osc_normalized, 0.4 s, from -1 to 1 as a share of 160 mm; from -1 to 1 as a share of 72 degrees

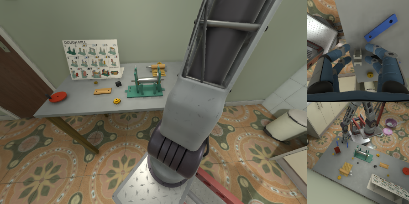R 361 -395 42, 0 0 -100, 58 -82 0, 35, tips 18 -26 147, 18 26 146, -18 26 147, -18 -26 147. Base. Head -51 47. Camera 291 128 480, 43 -53 -73, -78 -62 0

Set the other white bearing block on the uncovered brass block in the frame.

[0.001, -0.003, -0.019, 0.000, 0.000, 0.000, 0.44, 0.000, 0.000, 0.000, 0.000, 0.000, 0.000, 0.000, -0.028, 0.003, 0.000, 0.028, 0.003, 0.000, 0.000, 0.000, 0.000, 0.000]
